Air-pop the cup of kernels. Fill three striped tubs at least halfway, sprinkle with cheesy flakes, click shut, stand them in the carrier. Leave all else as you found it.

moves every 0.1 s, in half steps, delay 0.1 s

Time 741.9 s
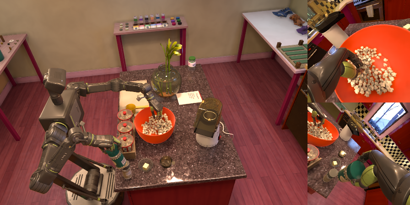C542 R430754448521598500594480526057t515510624i524582626m505581625r490543556l478541551e348757405 L485806552490599486418500558004t515463625i524444626m506444626r490460566l478461560e413778618

hold
hold
hold
hold
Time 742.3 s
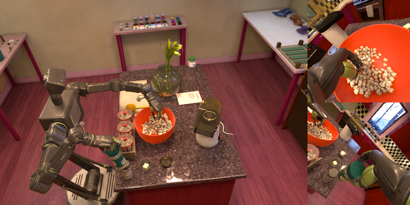C542 R429754447521598500594480526057t515510624i524582626m505581625r490543556l478541551e348757405 L485806552490599486418500558004t515463625i524444626m506444626r490460566l478461560e413779618

L497496503
L497496503
L499496504
hold
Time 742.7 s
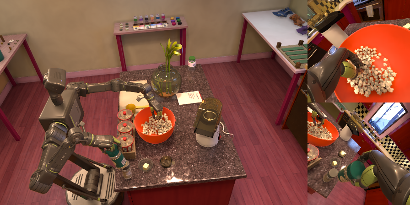C542 R429754447521598500594480526057t515510624i524582626m505581625r490543556l478541551e348757405 L485806552490599486418500558004t515463625i524444626m506444626r490460566l478461560e413779618

hold
hold
hold
hold
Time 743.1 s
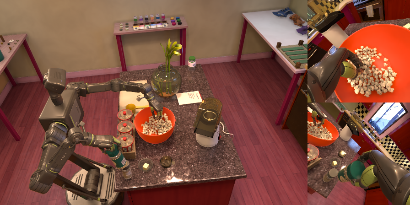C542 R429754447521598500594480526057t515510624i524582626m505581625r490543556l478541551e348757405 L486806552490599486418500558004t515463625i524444626m506444626r490460566l478461560e413779618

hold
hold
Rt503533493m501484496
hold
